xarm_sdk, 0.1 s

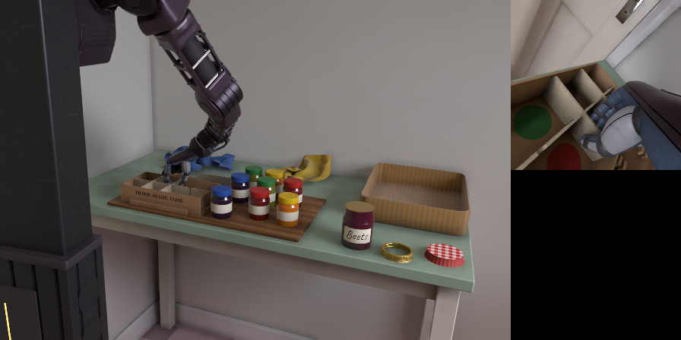R 443 -51 853, -5 12 -99, -19 97 13, 16, tips 13 26 104, 15 56 106, 4 53 105, -8 32 51, -18 32 47. Base. Camera -751 -594 1315, 92 24 -30, 26 -97 3
arm.set_servo_cartesian([443.0, -50.9, 852.8, 172.4, -1.5, -169.0])
arm.set_gripper_position(165)
arm.move_thumb(12.9, 26.0, 104.3)
arm.move_index(15.3, 55.7, 105.8)
arm.move_middle(4.0, 52.7, 104.8)
arm.move_ring(-8.1, 32.0, 50.9)
arm.move_little(-17.7, 32.4, 47.0)
base.move(0.0, 0.0, 0.0)

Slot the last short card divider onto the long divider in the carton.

arm.set_servo_cartesian([443.4, -51.4, 865.7, 172.4, -1.5, -169.5])
arm.set_gripper_position(241)
arm.move_thumb(13.0, 21.6, 104.1)
arm.move_index(19.0, 57.2, 105.7)
arm.move_middle(4.9, 57.1, 105.5)
arm.move_ring(-8.2, 32.8, 52.9)
arm.move_little(-17.4, 32.4, 49.4)
base.move(-0.2, -0.1, 0.0)
